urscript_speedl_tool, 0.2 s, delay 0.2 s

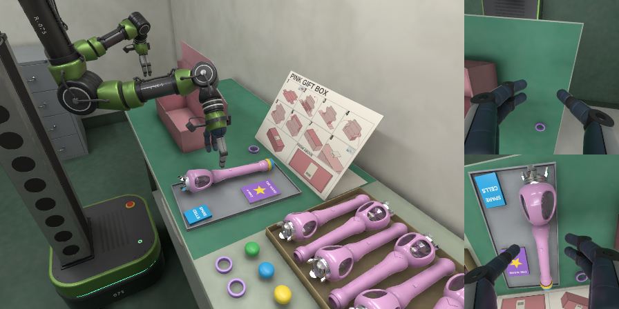R -48 506 703, 0 100 0, -39 0 92, 70, tips 0 -43 146, 12 45 147, -12 43 147. L -434 475 1377, 4 100 -8, -45 8 89, 47, tips 0 33 146, 12 -31 147, -12 -31 147. Base. Camera 628, 0 58 81, 100 0 0

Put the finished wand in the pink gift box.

speedl(in_tool([0.008, -0.002, 0.090, 0.00, 0.00, 0.00]), a=5) # right
rq_move(121) # right
set_thumb([0.000, -0.007, 0.000]) # right
set_index([0.000, -0.007, 0.000]) # right
set_middle([0.000, 0.000, 0.000]) # right
speedl(in_tool([0.000, 0.000, 0.000, 0.00, 0.00, 0.00]), a=5) # left
rq_move(182) # left
set_thumb([0.000, 0.000, 0.000]) # left
set_index([0.000, 0.000, 0.000]) # left
set_middle([0.000, 0.005, -0.001]) # left
set_base([0.000, 0.000, 0.00])
